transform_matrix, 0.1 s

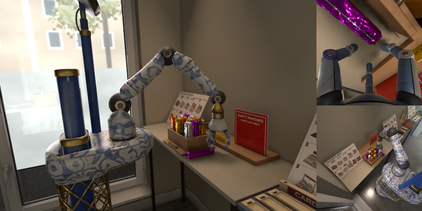R 503 -193 56, 0 3 -100, 99 14 1, 62, tips 0 -39 147, 34 20 147, -34 20 147. Base. Camera -108 -944 449, 36 92 -18, 93 -38 -5
matrix: -0.137 0.991 0.002 0.503 0.990 0.137 0.030 -0.193 0.029 0.006 -1.000 0.056; gripper: 0.062; thumb: 0.000 -0.039 0.147; index: 0.034 0.020 0.147; middle: -0.034 0.020 0.147
base: 0.000 0.000 0.000

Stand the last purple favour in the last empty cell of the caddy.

matrix: -0.137 0.991 0.011 0.504 0.989 0.136 0.061 -0.193 0.059 0.019 -0.998 0.036
